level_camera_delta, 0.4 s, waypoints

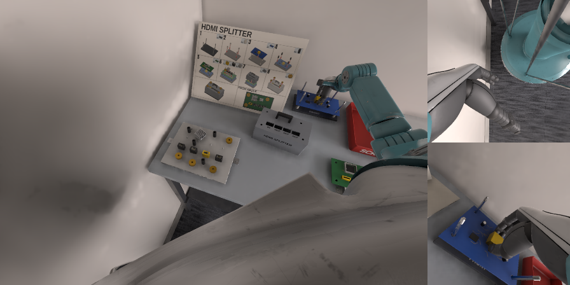R 458 527 562, -2 100 2, 35 -1 94, 21, tips 14 28 124, 21 63 126, 4 64 125. L -204 834 -239, 31 70 -64, 28 -71 -65, 96, tips 15 12 123, 21 -106 124, 4 -106 125. Base. Head -26 57. Camera 1430, 0 84 54, 100 0 0

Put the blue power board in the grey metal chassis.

R500508500500500500485t502522493i499484495m500493497 L500500500 B500500500 E501500
